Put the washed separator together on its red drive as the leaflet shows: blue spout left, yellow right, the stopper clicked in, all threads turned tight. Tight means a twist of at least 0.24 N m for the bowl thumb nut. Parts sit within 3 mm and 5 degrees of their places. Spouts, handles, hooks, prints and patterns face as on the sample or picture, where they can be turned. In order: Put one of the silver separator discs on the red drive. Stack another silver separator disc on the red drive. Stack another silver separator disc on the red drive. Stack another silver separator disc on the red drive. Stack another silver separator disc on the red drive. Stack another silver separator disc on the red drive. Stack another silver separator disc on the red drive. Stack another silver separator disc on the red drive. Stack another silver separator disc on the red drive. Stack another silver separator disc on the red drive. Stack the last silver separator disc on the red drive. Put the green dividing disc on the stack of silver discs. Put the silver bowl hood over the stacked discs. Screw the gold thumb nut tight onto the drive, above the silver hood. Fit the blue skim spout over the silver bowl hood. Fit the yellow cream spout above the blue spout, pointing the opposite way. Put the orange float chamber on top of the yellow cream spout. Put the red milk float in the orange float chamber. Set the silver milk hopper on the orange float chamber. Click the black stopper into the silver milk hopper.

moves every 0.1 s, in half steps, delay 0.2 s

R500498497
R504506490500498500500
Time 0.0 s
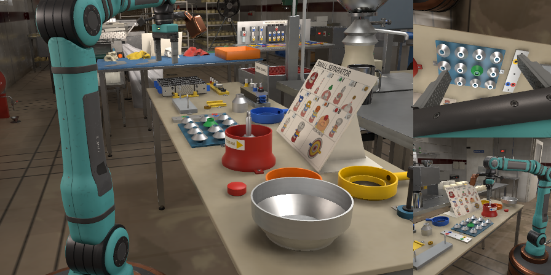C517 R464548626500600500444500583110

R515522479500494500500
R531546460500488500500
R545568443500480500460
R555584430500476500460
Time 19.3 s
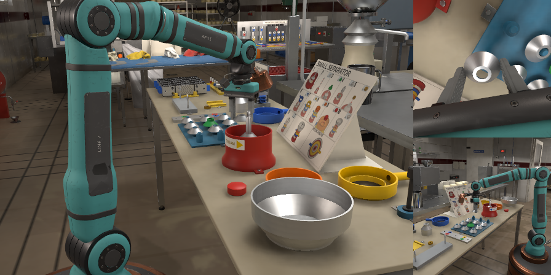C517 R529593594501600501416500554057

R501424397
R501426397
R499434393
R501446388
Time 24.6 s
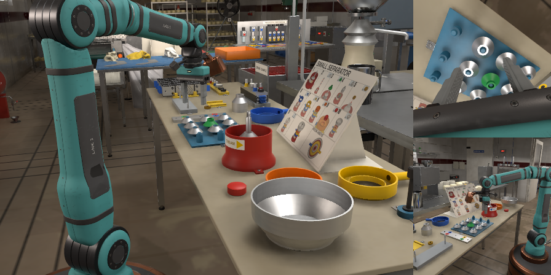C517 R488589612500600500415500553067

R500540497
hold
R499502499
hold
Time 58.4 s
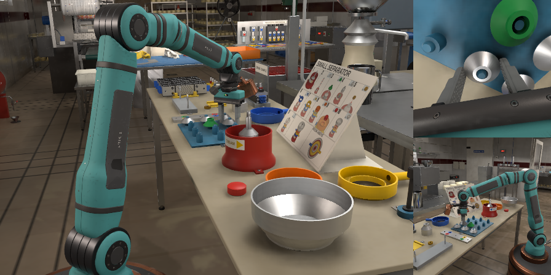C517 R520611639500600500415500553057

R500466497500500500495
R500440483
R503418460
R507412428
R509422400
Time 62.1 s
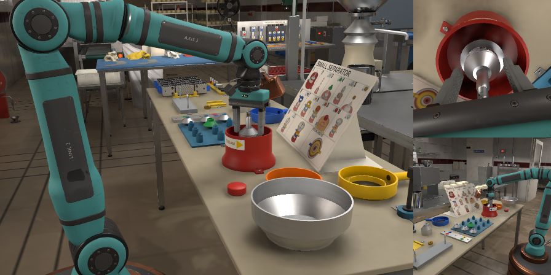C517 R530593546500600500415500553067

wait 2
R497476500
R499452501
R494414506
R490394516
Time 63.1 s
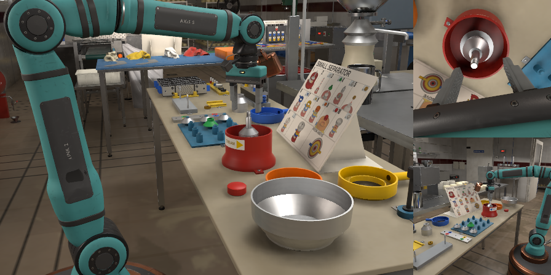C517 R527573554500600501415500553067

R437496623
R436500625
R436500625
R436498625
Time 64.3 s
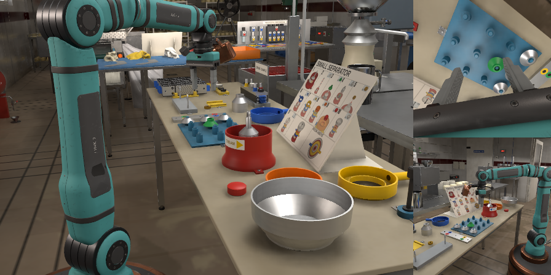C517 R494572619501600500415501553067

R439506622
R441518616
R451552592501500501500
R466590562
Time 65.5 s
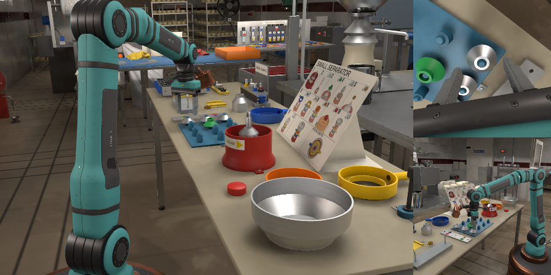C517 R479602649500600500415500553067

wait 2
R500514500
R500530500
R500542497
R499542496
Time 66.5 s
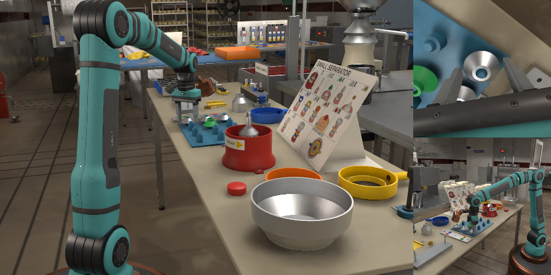C517 R479611649500600500415500553067

R500496497500500500487
hold
hold
R499498499
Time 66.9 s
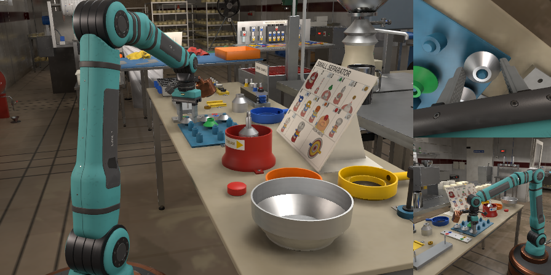C517 R479611649500600500415500553057

R499486499500500500495
R499468499
R506442486
R517420466
R531416438
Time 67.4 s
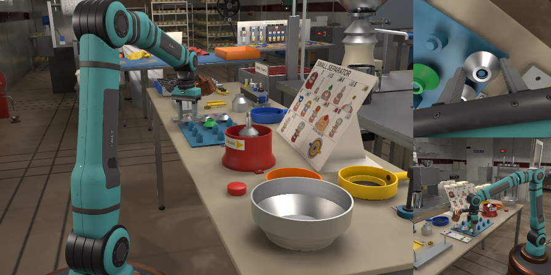C517 R479606649500600500415500553057

R542432409
R550448392
R554458385
R556458384
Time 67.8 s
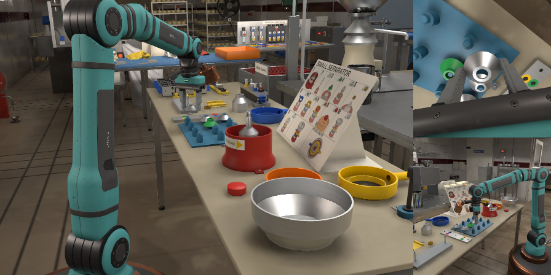C517 R486594635500600500415500553057

R556460381
R556460381
R556460381
R557460382
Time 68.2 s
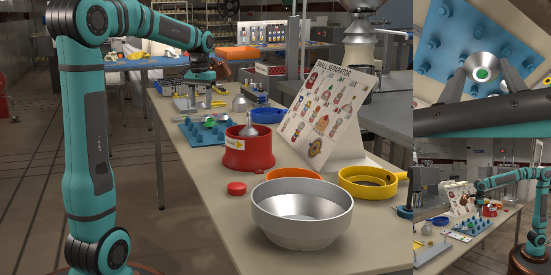C517 R496587615500600500415500553057

R557460382
R557460382
R557460382
R556460381
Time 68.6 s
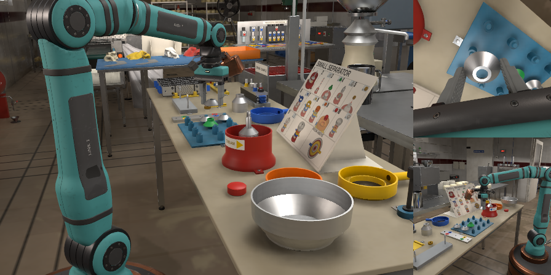C517 R506581595500600500415500553057

R556460381
R556464381
R559470381
R559480381
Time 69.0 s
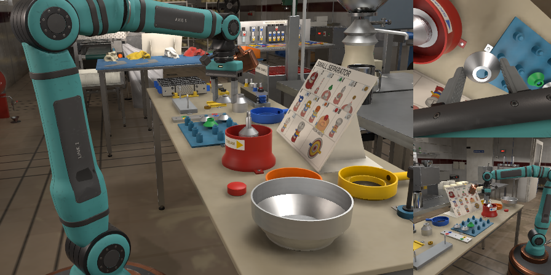C517 R516574574500600501415500553057

R557494379
R552506391
R542514415
R528512443
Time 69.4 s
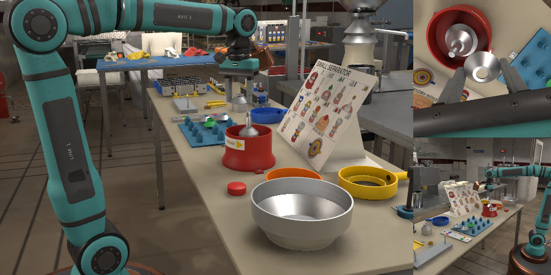C517 R526572554500600501415499553057

hold
hold
hold
hold
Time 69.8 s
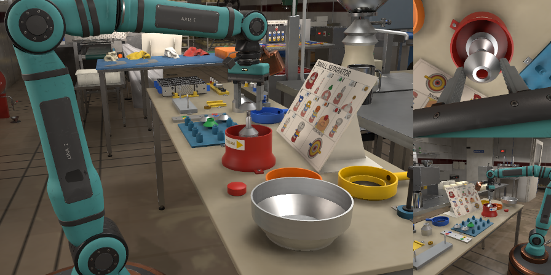C517 R530574547500600500415500553057

R499510499
R499526499
R499546499
R499562501
R497568500
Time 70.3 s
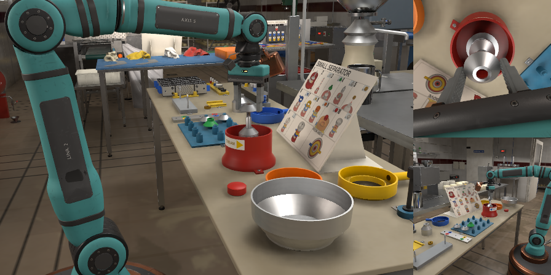C517 R530577546500600500415500553057

R497566500
R499550499
R499532499
R499516499
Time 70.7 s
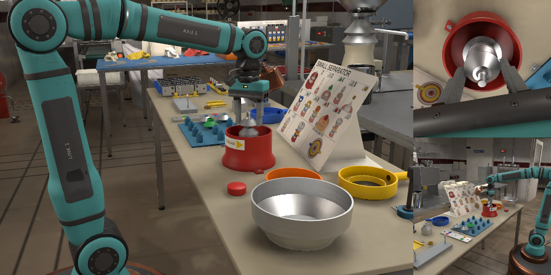C517 R530589547500600500415500553057

R499504499500500500510
hold
hold
hold
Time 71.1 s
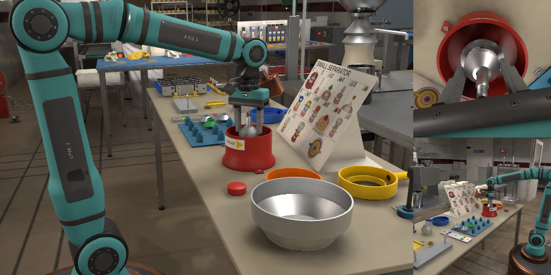C517 R530592547500600500415500553067

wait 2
R497478500
R497454500
R496418507
R492396517
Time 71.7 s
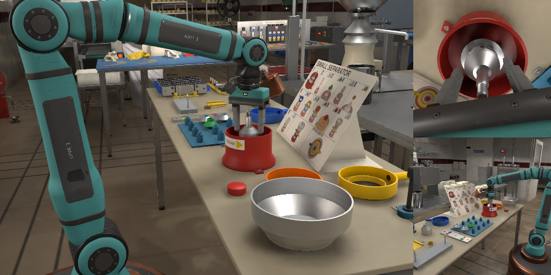C517 R530589547500600500415500553067

R483404551
R472432585
R464466613
R461486625
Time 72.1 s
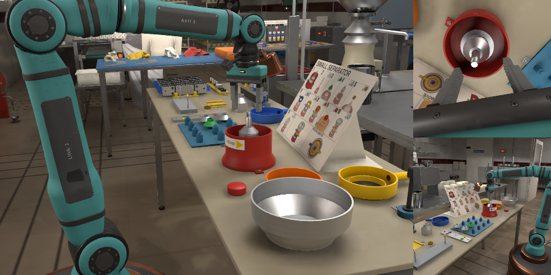C517 R528573554500600500415500553067

R460496629
R458498630
R458500630
R458500630503502500500
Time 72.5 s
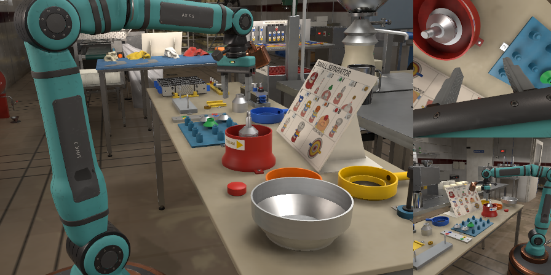C517 R521572576500600499415501553067

R460500632
R460500632
R458500630
R458500630
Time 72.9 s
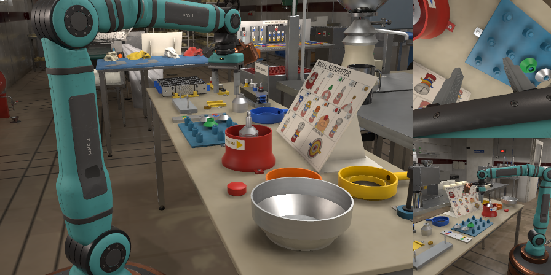C517 R514572599501600499416501553067

R460500629
R460500629
R460500629
R460500629
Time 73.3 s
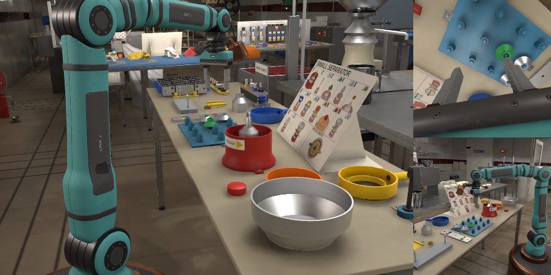C517 R507572622501600499416501554067

R461508628
R463520620
R471556595
R481590562
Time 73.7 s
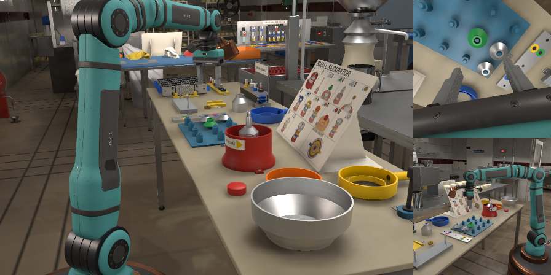C517 R500573645501600500415501553067

R490616527
R496622507
R499604499
R500578497
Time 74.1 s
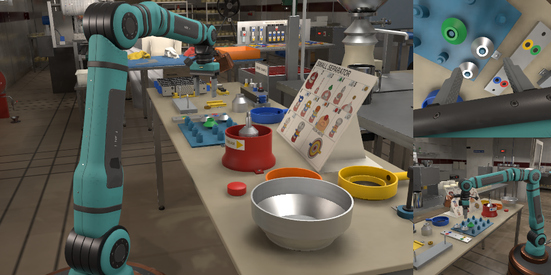C517 R498591653500600500416500554067

R500542497
hold
R499502499
hold
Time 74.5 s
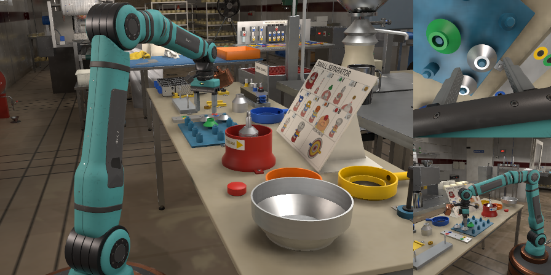C517 R498602653500600500416500554067

hold
R500512497
R500528497
R500542497
R500542497
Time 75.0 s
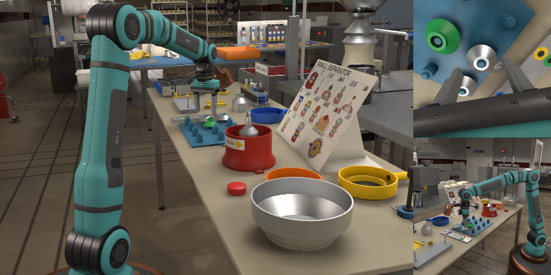C517 R498603653500600500416500554067

R499528496
R499512496
hold
hold
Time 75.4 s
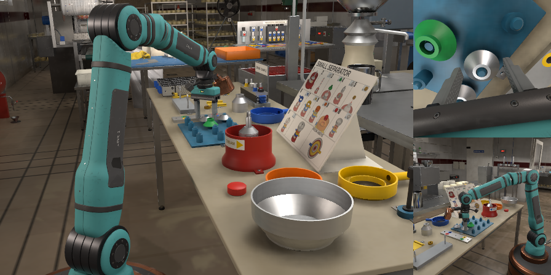C517 R498610653500600500416500554067

R499498499500500500487
hold
hold
hold
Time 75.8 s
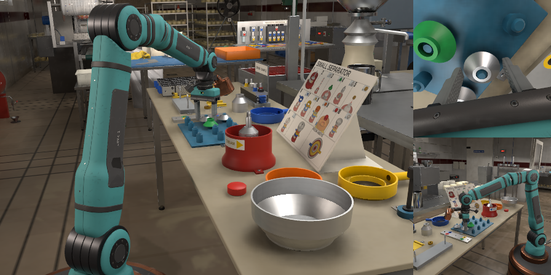C517 R498611653500600500416500554057

R501494499500500500495
R501478499
R500458494
R504432476
R512416453
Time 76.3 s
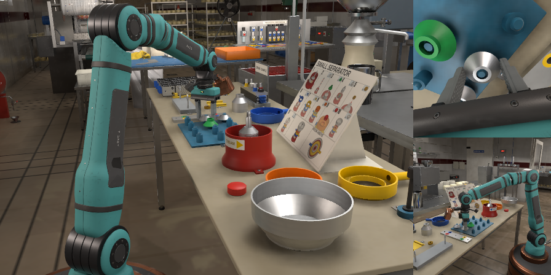C517 R498608653500600500416500554057

R524420422
R530438395
R533452381
R535458377
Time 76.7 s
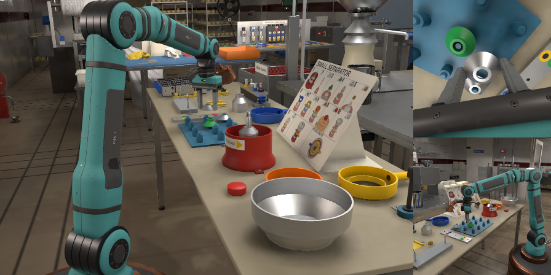C517 R501595642500600500416500554057

R536460378
R536460378
R535460377
R536460375
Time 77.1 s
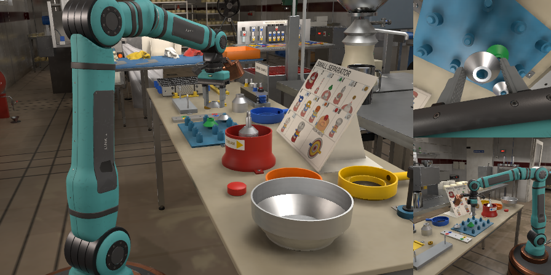C517 R508588621500600500416500554057

R536458375
R535458377
R535460377
R536460378
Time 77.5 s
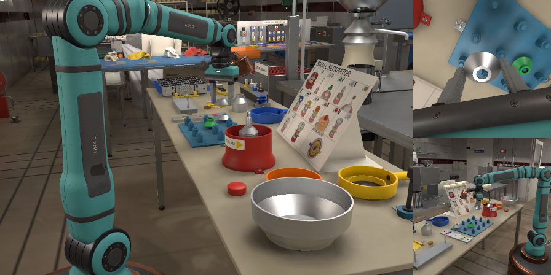C517 R514581599500600500416500554057

R536460378
R536460378
R536466375
R536474375
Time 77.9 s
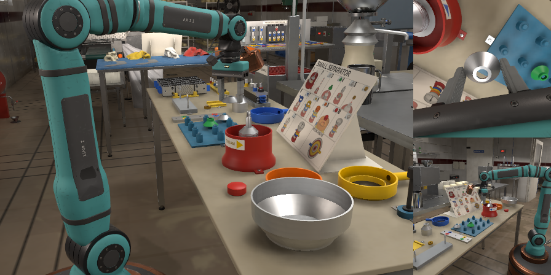C517 R520575578500600501416500554057

R536488375
R535502380
R529510399
R521512425
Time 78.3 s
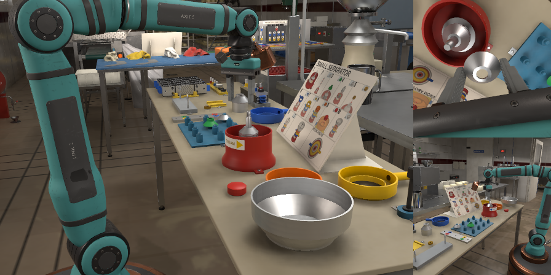C517 R527572556500600501416499554057

R512508456
R506504480
hold
hold
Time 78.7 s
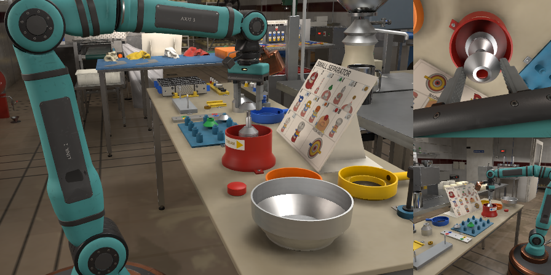C517 R530574546500600500416500554057

hold
R497518500
R497538500
R499566501
R500580500
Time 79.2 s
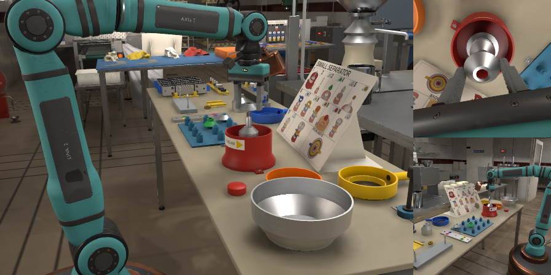C517 R530576546500600500416500554057

R499574499
R499552499
R497526500
R497510500500500500510
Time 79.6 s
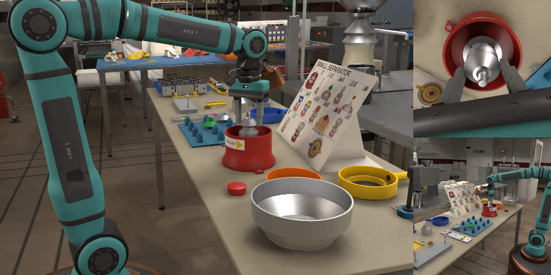C517 R530589546500600500416500554057

hold
hold
hold
hold
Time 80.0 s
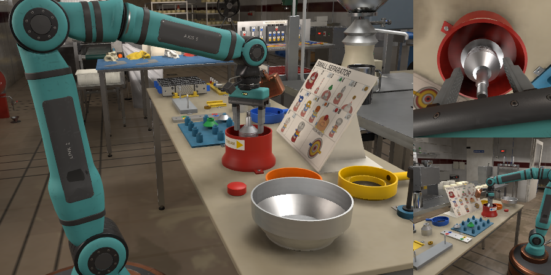C517 R530591547500600500416500554067

hold
R499478499
R497456500
R497422506
R496402518
R493416552
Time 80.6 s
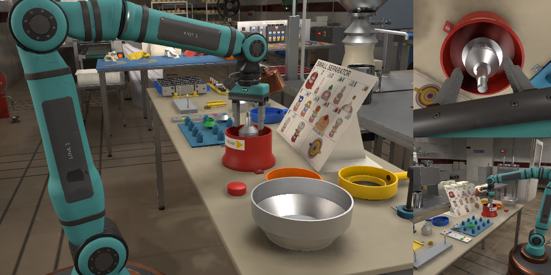C517 R530585547500600500416500554067

R489450588
R485488615
R484508625
R482518626
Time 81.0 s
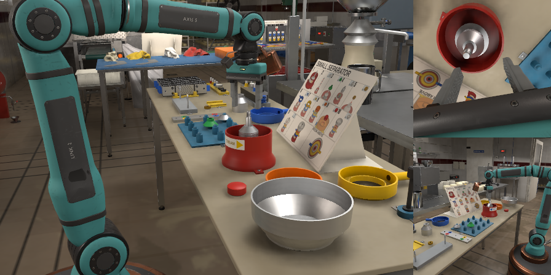C517 R529574560500600499416500554067

R482520626
R482522629503500500500
R482522629
R482524629
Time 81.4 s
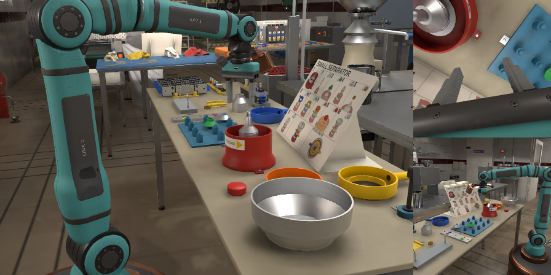C517 R526578582500600499416500553067

R484524627
R484522627
R482522626
R481522627
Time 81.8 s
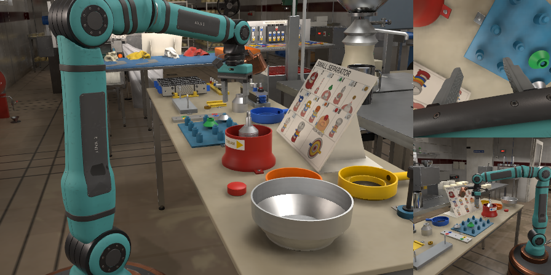C517 R523582605500600500415500553067

R482522626
R484522627
R485520626
R485520626
